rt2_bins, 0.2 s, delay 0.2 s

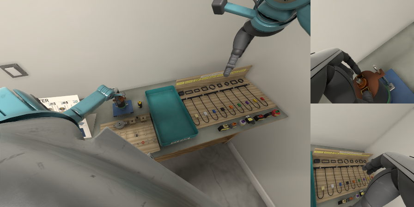R 458 22 577, 0 0 -100, 100 0 0, 96, tips 15 -12 123, 21 106 124, 4 106 125. L 393 551 120, 12 -9 -99, -66 -75 -1, 27, tips 16 -19 107, 17 -75 108, 6 -45 63. Base. Camera 76 41 781, 51 33 -79, 55 -84 0

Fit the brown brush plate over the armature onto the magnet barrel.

0 128 128 128 128 128 128 0 128 128 128 128 128 128 128 128 128 128 128 129 128 128 128 183 127 132 129 127 123 129 128 128 128 128 128 128
